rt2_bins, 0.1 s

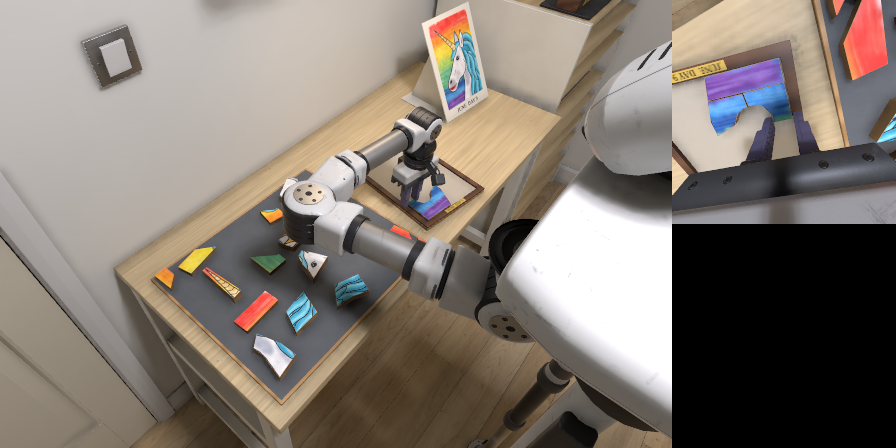R 602 -273 29, 1 1 -100, 14 99 1, 28. Base. Camera 188 458 842, 45 -49 -74, -74 -67 0

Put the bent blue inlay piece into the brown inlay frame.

0 128 128 129 128 128 128 166 128 128 128
